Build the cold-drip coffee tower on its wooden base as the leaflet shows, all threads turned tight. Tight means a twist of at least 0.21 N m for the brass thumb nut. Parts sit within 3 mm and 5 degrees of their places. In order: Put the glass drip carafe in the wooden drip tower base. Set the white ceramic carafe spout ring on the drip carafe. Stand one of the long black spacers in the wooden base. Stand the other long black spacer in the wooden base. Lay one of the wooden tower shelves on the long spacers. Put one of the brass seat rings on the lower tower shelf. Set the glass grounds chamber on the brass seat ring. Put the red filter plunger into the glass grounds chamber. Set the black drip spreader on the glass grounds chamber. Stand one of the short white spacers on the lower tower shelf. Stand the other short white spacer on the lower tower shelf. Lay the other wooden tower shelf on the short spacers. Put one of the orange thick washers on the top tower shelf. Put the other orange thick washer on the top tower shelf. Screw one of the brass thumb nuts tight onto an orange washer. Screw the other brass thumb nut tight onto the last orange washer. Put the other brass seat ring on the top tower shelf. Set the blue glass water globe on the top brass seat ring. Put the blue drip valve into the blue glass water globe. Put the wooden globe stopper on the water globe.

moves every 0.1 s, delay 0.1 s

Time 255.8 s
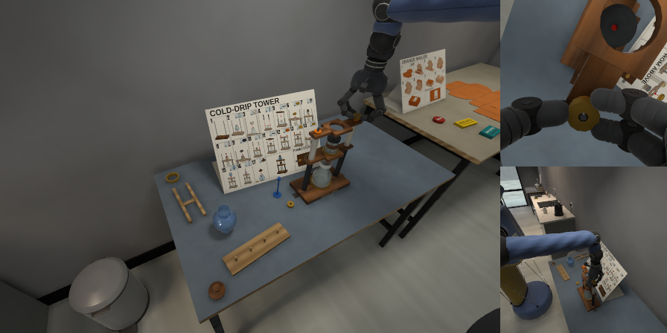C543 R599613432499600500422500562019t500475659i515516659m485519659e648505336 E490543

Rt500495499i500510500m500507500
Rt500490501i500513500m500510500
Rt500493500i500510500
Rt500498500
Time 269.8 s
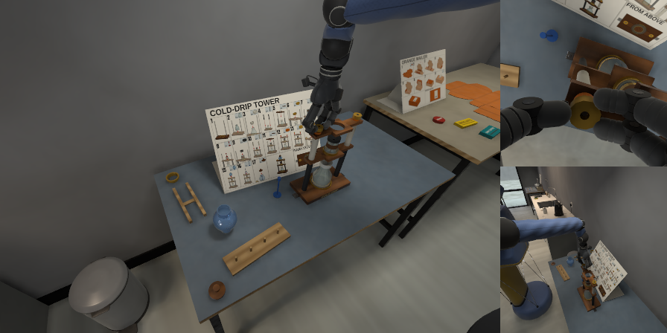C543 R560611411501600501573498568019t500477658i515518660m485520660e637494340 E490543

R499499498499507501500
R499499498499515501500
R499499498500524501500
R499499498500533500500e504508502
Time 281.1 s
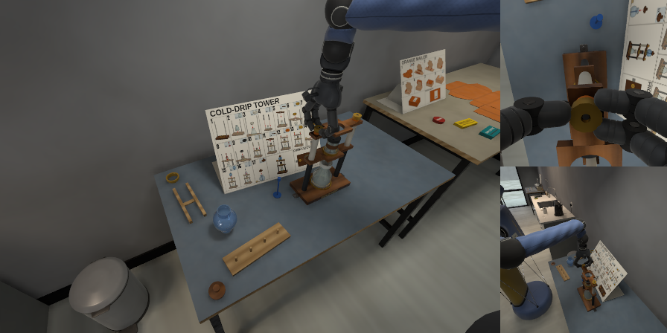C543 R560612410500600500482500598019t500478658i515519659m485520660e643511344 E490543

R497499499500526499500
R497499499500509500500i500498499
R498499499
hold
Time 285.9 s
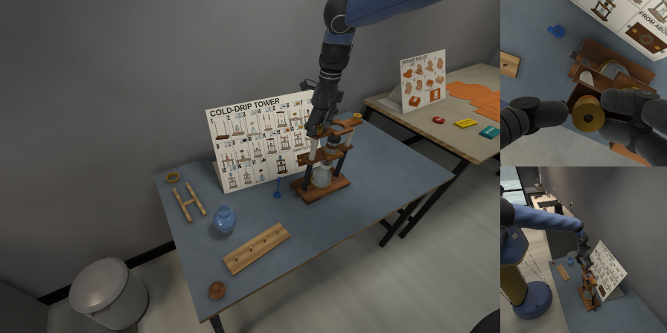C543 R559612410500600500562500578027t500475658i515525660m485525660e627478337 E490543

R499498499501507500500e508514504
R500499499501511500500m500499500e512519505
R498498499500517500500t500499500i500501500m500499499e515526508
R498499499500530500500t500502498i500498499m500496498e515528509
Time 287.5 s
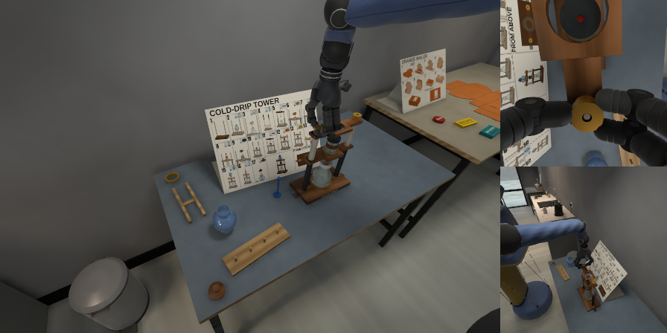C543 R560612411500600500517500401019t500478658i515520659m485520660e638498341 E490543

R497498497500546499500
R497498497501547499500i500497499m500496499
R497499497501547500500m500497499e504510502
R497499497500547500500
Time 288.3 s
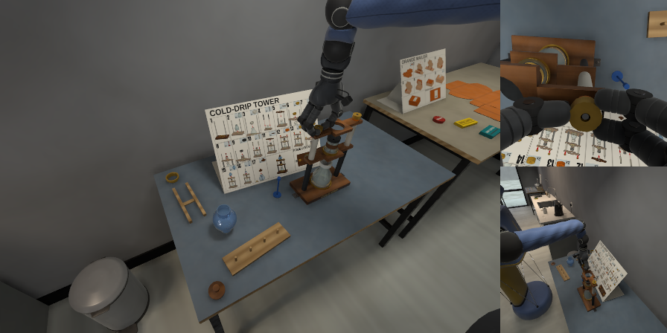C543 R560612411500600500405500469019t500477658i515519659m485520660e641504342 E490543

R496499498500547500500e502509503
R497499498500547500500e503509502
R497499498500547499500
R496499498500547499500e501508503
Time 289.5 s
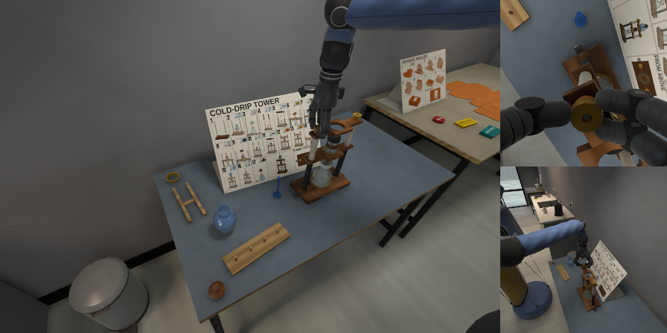C543 R560612410500600500513500599019t500478658i515520659m485521660e642509343 E490543

hold
hold
R499498499500500500500
hold
R499499499
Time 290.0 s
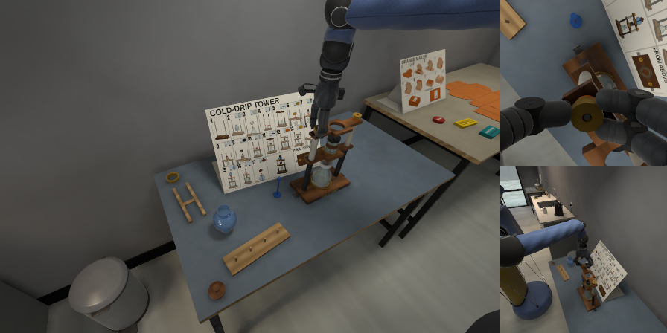C543 R560612410500600500515500599019t500479658i515520659m485521660e643509343 E490543

hold
R499498499500500500500
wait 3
R499499499500497500500t500504498e499498500
R498499499500494500500t500502499i500499499m500499499e497493499
R498499499500489500500t500499500i500501500m500501500e494488499
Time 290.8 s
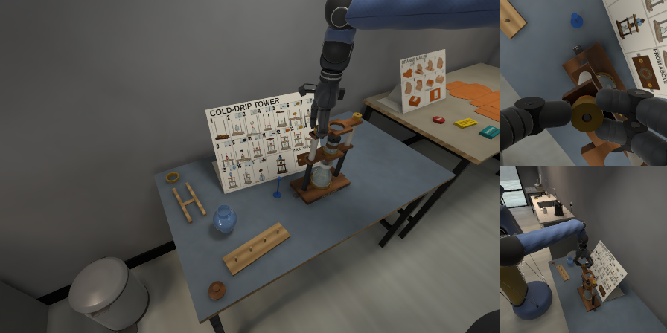C543 R560612410500600500511500599019t500479658i515520659m485521660e642507343 E490543

R498499499500482500500t500498500i500502500m500502500
R499499499500469500500t500496500i500504500m500503500e498494499
R500499499500458500500t500497500m500503500
R500497499500454500500e498494499
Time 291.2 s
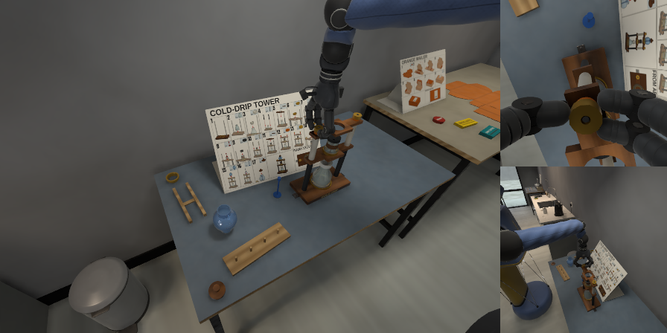C543 R560613410500600500467500594026t500475658i515523659m485524660e641503342 E490543

R500498498500454500500m500501500
R499498499500453500500e498495499
R499499500500453500500
R500498500500453500500i500501501e497493499
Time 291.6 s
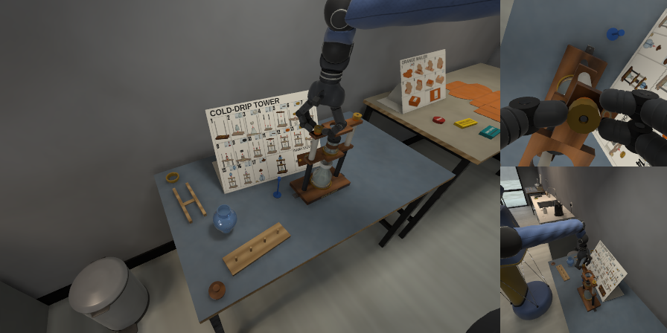C543 R560613410500600500413500550027t500474658i515524659m485525660e640500342 E490543

R500498499500454500500
R499498499500456500500
R498498499500456500500
R499498500500455500500
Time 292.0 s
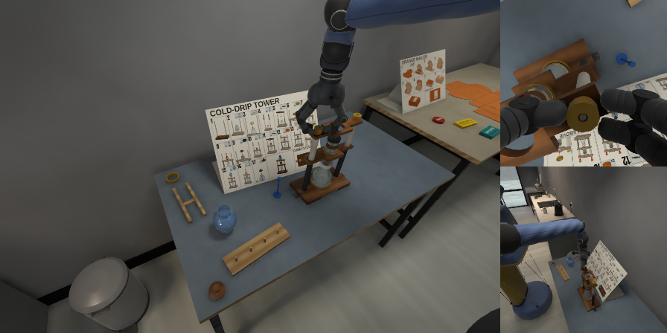C543 R560613410500600500401500484028t500474658i515524660m485525660e638498341 E490543

R499499500500454500500
R499499499500453500500
R498498499500451500500e496493499
R498498499500451500500
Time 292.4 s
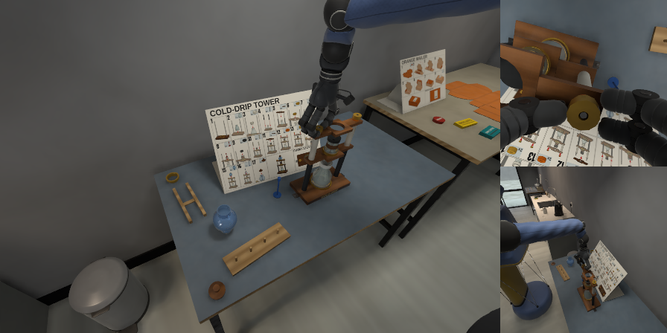C543 R560613411500600500436500423028t500474658i515524660m485525660e637495341 E490543

R498498499500451500500e495491498
R498498499500451501500
R499498498500451500500e494491499
R499498499500451500500
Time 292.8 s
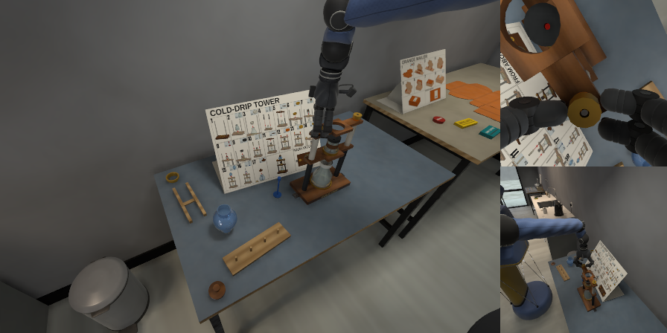C543 R560613411500600500506500400028t500474658i515524660m485525660e634490340 E490543

R498498499500451500500e494491499
R499499498500451500500
R499498498500451500500e494491498
R499498498500451501500
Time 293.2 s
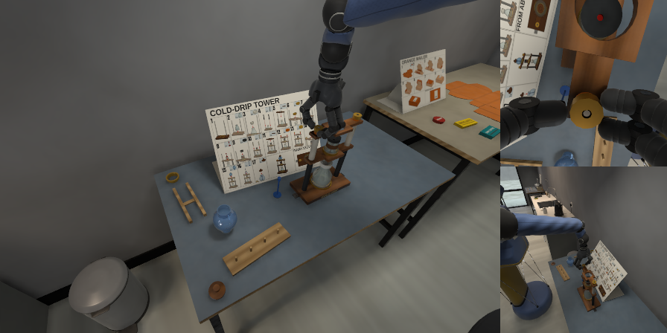C543 R559613411500600500572500430028t500474658i515524660m485525660e631485339 E490543

R498498498500451500500e493490498
R499498499500451500500
R499498498500452500500e492489498
R499499498500452501500
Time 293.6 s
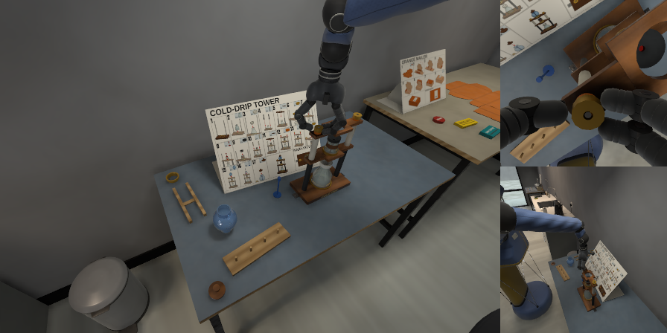C543 R559612410500600500600500497028t500474658i515525660m485525660e628480337 E490543

R499498498500453500500
R500498498500453500500e499500501
R499498498500453500500e504505501
R500499498500459500500
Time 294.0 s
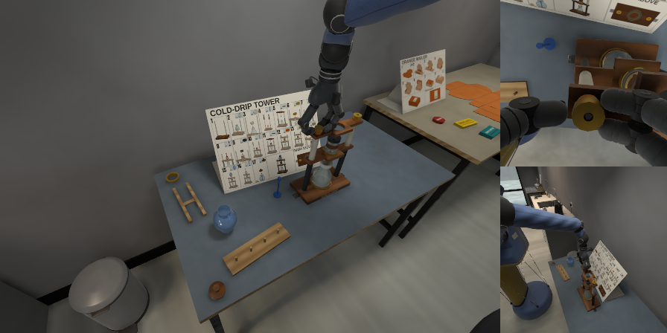C543 R559612410500600500577500564028t500474658i515524660m485525660e627478337 E490543

R500499498500477500500
hold
hold
R499498499500500500500
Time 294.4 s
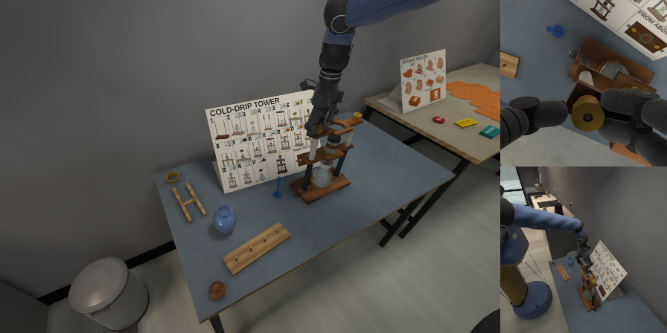C543 R560612410500600500562500578028t500474658i515524660m485525660e626477336 E490543

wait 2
R499499499500504500500t500505500i500495500m500495500e507510504
R498499499500507500500e511516505
R499499499500511500500i500495500m500495500e513520506
R498498499500517500500t500501499i500499499m500498499e516525507
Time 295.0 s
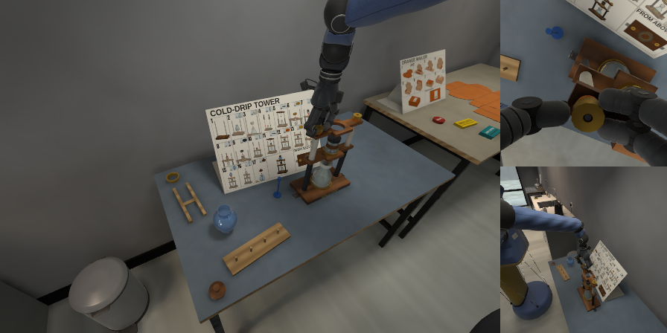C543 R559613410500600500568500574021t500478658i515521660m485522660e630483338 E490543

R498498499500530500500t500505497i500496497m500495497e515527508
R499499499500542499500t500508495i500494496m500492495
R499498499500548499500t500507496
R498498499501549500500t500508497i500493498m500491497
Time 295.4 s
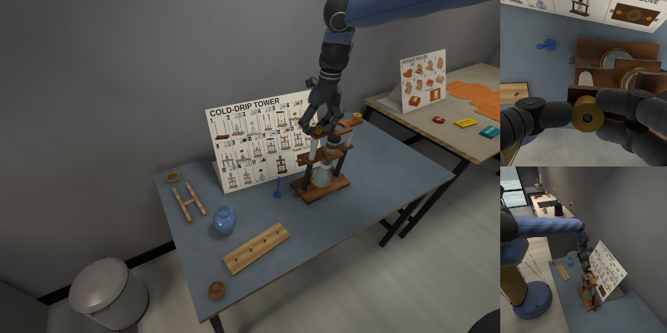C543 R559613410500600500595500531018t500480657i515519659m485521659e635491340 E490543

R499498498501549500500m500492497e506511502
R499497498500549500500t500506498
R499498498500549499500i500495498m500494498
R498498497500549499500t500505498m500495498e504511504
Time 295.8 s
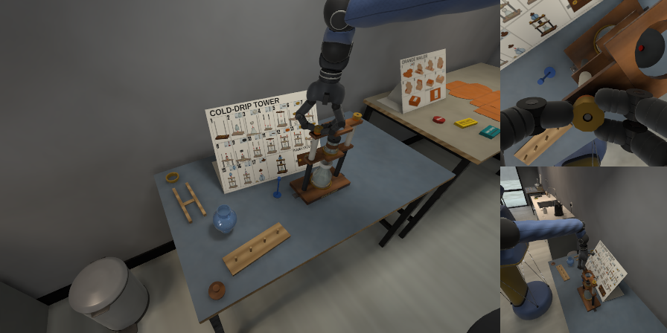C543 R559613411500600500591500459017t500480658i515519660m485520660e637496341 E490543

R498498497500549500500t500503498i500497498m500496498
R498498497500547500500t500503499i500497499m500496499e503509502
R498498497500545499500t500502499i500497499m500497499e499501501
R498498497501544499500i500498499m500498499
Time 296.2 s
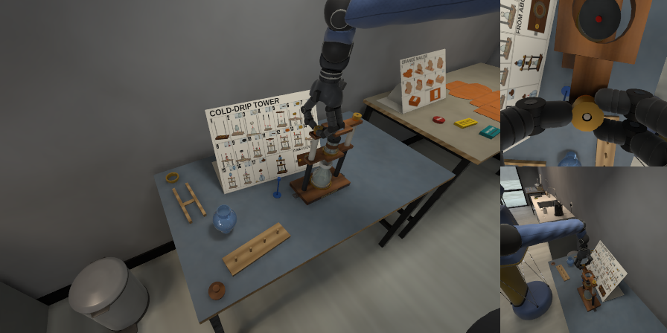C543 R560612411500600500541500409018t500479658i515519660m485520660e638498341 E490543

R498498497501545499500e502506502
R498499497500546500500
R498499497500546500500m500499500e502509503
R498499497500547500500
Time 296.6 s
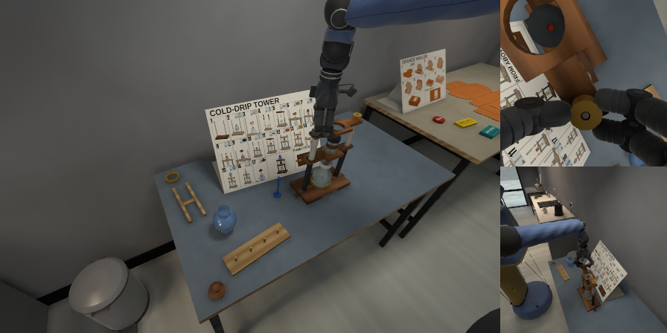C543 R560613411500600500473500404018t500478658i515519659m485519659e640501341 E490543

R497499497500547499500t500505498
R497499498500547499500e501508503
R497499498500547500500
R497499497500547500500e503508502
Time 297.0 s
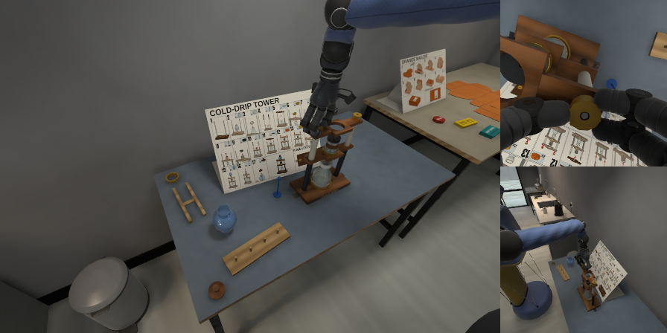C543 R560612411500600500417500445018t500478658i515519659m485519659e641504342 E490543

R497499497500546499500t500505498
R497499497500546499500
R497499497500547500500i500499500e502508502
R497499497500547500500
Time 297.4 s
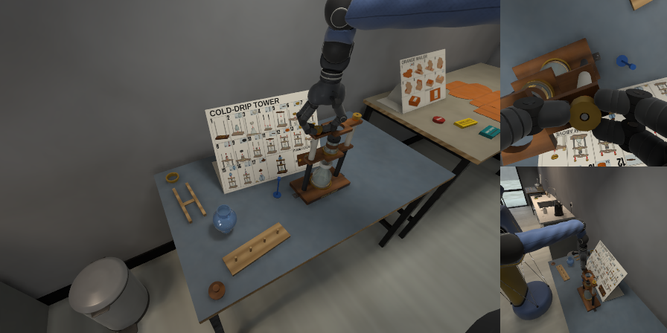C543 R560613410500600500401500513018t500478658i515519659m485519660e642507343 E490543

R497499498500547499500
R497499498500547499500e501507502
R496499498501547500500t500504498
R496499498501547500500e501507502
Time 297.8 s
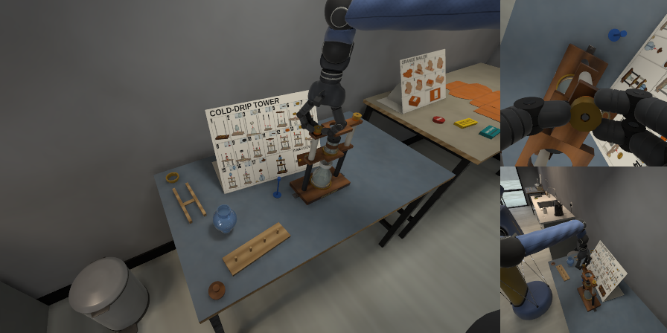C543 R560613410500600500433500575018t500478658i515519660m485519660e643510343 E490543

R497499498500546500500e500506503
R496499498500545499500
R496499499500543499500e499502502
R497499499500528500500e498497500
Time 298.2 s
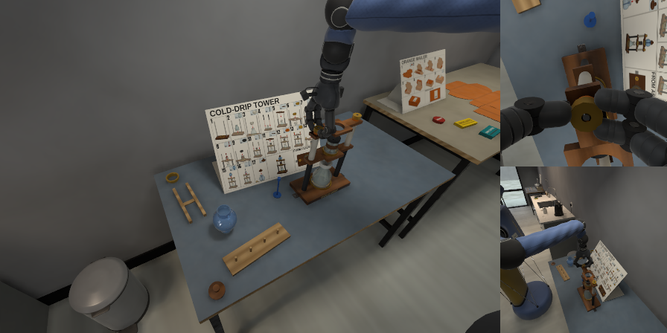C543 R560613410500600500497500600018t500479658i515519660m485520660e643512344 E490543

R498498498500510500500
hold
R498499499
hold
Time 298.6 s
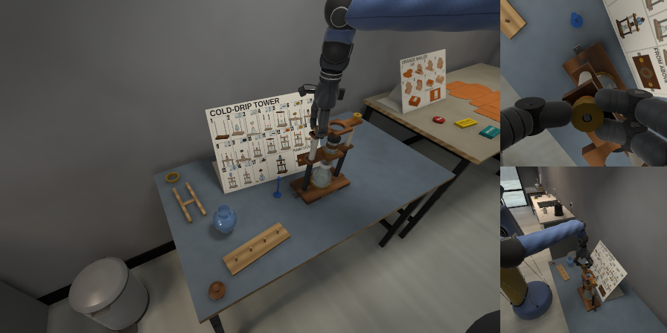C543 R560613410500600500514500599018t500479658i515519660m485521660e643510344 E490543

R497499499500497500500t500501500i500499500m500499500e499498500
R497499499500495500500t500499500i500501500m500501500e497493499
R498498499500489500500t500498500i500502500m500502500e496488498
R498499499500482500500t500497500i500504500m500504500
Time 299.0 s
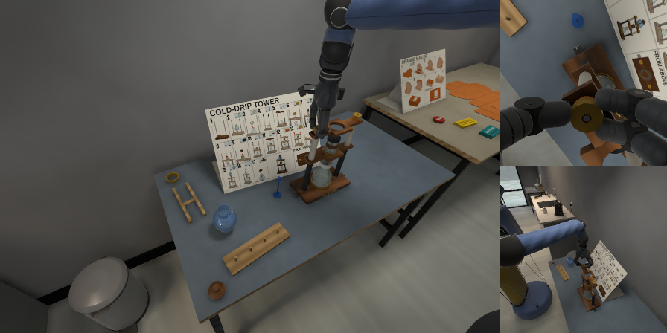C543 R560613410500600500506500600020t500478658i515520660m485522660e642507343 E490543

R498498499501470500500t500497500e497493499
R500499499500459500500
R500498499500454500500i500502500e498494499
R500498499500453500500t500499500
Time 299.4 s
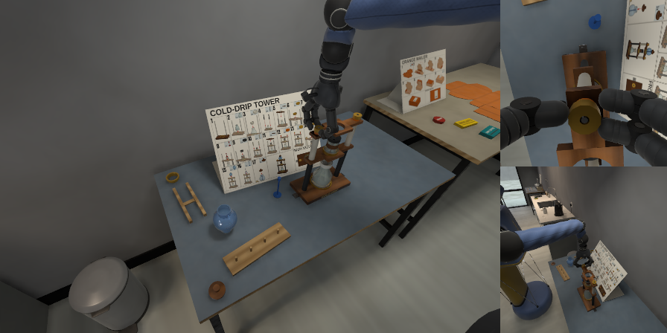C543 R560613410500600500452500588027t500475658i515523660m485525660e641504342 E490543

R500498499500453500500e498494499
R500499499500453500500
R499498500500453500500e497494499
R499498500500453500500
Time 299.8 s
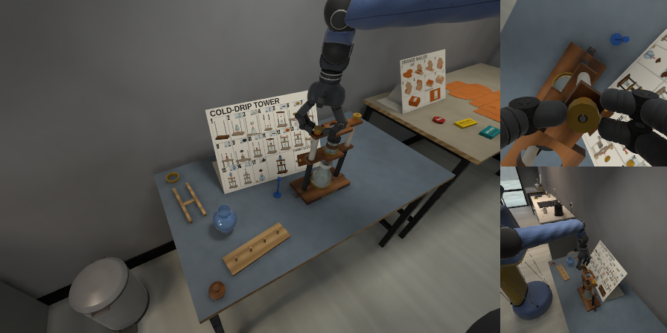C543 R560613410500600500406500535028t500474658i515524660m485525660e640501342 E490543

R499498500500453500500e496493499
R499499499500453500500e498497500
R499498499500454500500
R499498499500456500500t500501500
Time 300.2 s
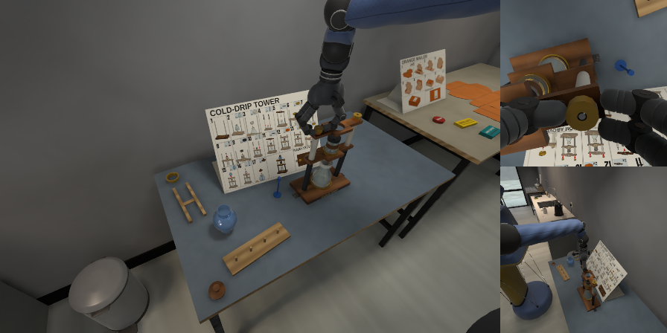C543 R560613411500600500406500465028t500473658i515524660m485525660e639498341 E490543

R498498500500456500500
R498498500500454500500e496495500
R498498499500453500500
R498498498500453500500e496493499
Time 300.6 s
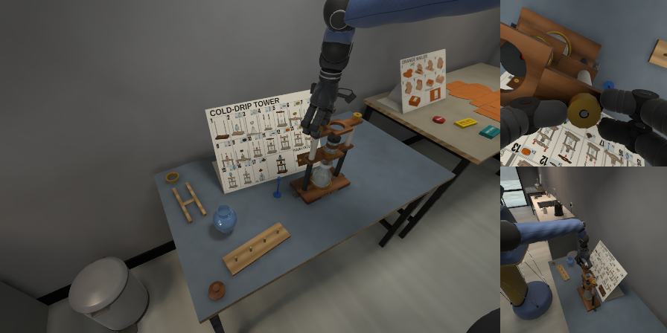C543 R560612411500600500450500413027t500474658i515524660m485525660e637495341 E490543

R499499498500453500500
R498498499500452500500e496492499
R498499499500451500500
R498498499500451500500e495490498
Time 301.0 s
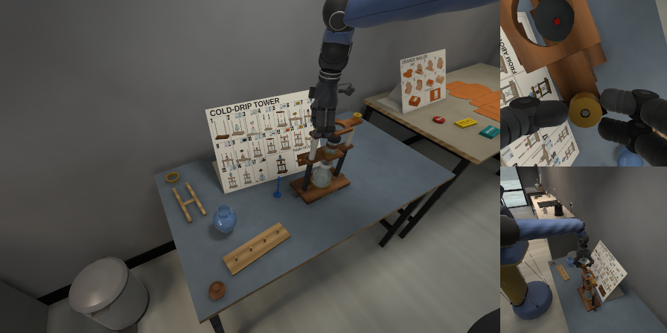C543 R559613411500600500520500402027t500474658i515524660m485525660e634491340 E490543

R499498499500451501500
R499497498500451501500e495491498
R499499498500451500500
R498498499501451500500e492490499
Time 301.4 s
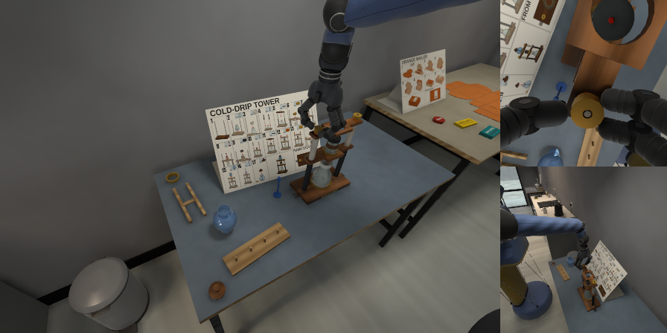C543 R559613411500600500581500442027t500474658i515525660m485525660e632486339 E490543

R498498498501451500500
R499498498500451500500
R499498498500451500500e492490498
R499499498500452500500
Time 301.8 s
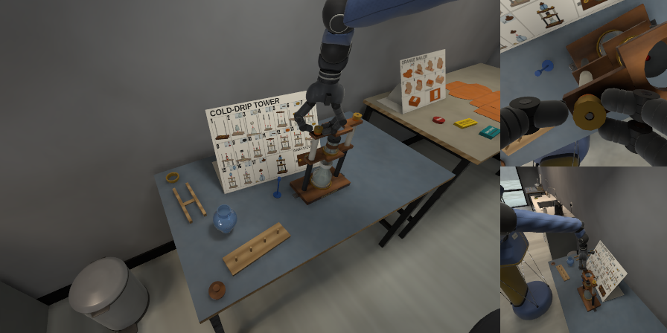C543 R559613411500600500599500513028t500474658i515525660m485525660e628481338 E490543

R500498498500460500500
R499498498500479500500m500499500
R500498498500494500500
hold
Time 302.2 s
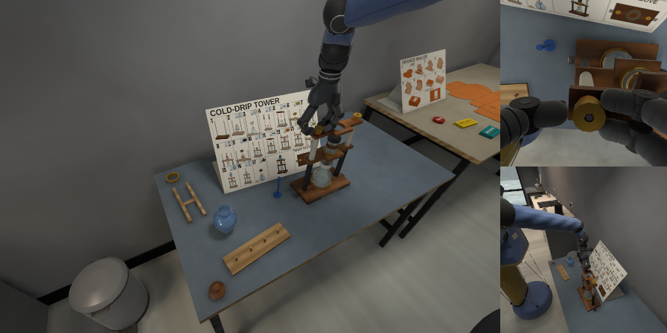C543 R559613410500600500588500548027t500474658i515524660m485525660e627478337 E490543

R499499499
hold
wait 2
R498498499
hold
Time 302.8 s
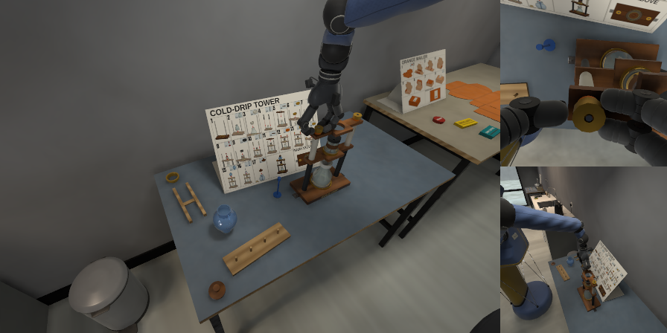C543 R559613410500600500588500548027t500474658i515524660m485525660e627479337 E490543

hold
R499498498500503500500t500502501i500497500
R499498498500507500500t500504501i500495500e508512504
R499499499500511500500t500504500i500495500e513521506
R499499499500517500500t500504500i500501500e516527508
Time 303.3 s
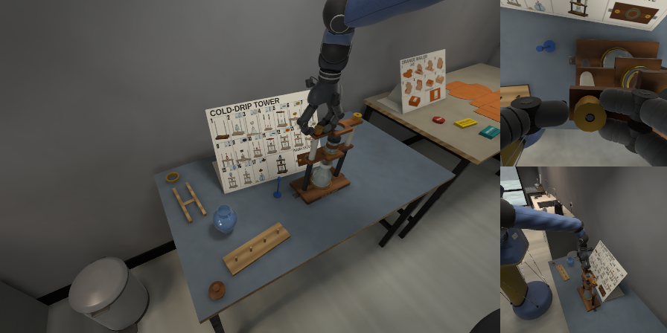C543 R559613410500600500591500541024t500477659i515523661m485525660e630483338 E490543

R499499498500529500500t500503500e522540511
R499499498500541500500t500503500
R499499499500547500500t500499499i500497499m500497499
R498498500500547499500t500505496i500491497m500493497
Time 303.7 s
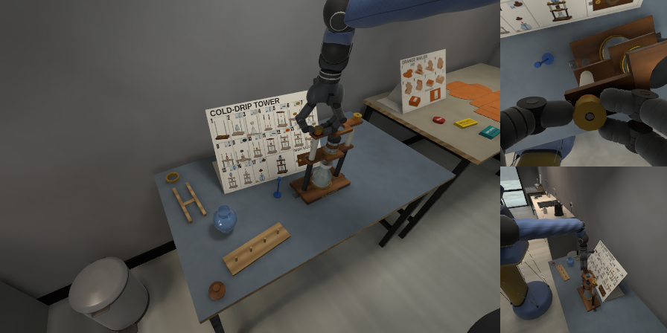C543 R559613410499600500600501493022t500480659i515524661m485525660e637494340 E490543

R498499499500547499500t500511492i500486494m500488495
R499499498500547500500t500514491i500484492m500487494
R499498498500546500500t500514492i500484492e503508502
R499498498500545499500t500514493i500485493m500490496e499500501
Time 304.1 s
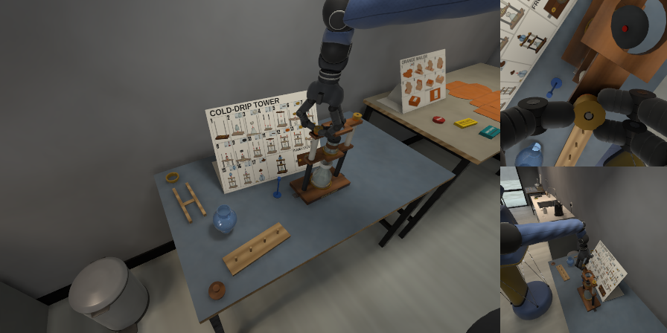C543 R559613411499600500571500430016t500481657i515521659m485519658e638499341 E490543

R498498498500544499500m500491496
R498497497500545500500t500513493i500486494e503508502
R498498497501547500500t500512493m500492496
R498498496501547499500t500512494i500487495m500493497
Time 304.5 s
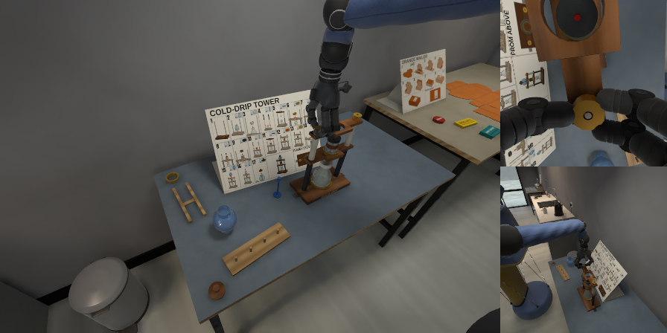C543 R560613411499600500511500401016t500481657i515521660m485519658e639501341 E490543

R497498496500547499500t500511494m500494497e502509503
R497498497500547500500i500489495e500507503
R497498497500547500500m500495498
R497498496500541500500t500511495i500490495m500496498
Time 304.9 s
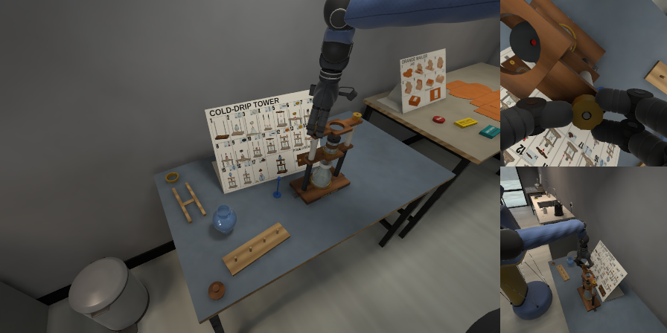C543 R560613411500600500443500418016t500480657i515520660m485518658e641504342 E490543

R496498497500529499500i500491495e499502502
R496498497500519499500e495491500
R496498497500516500500e495490499
R496498497500515500500m500497499e498497500
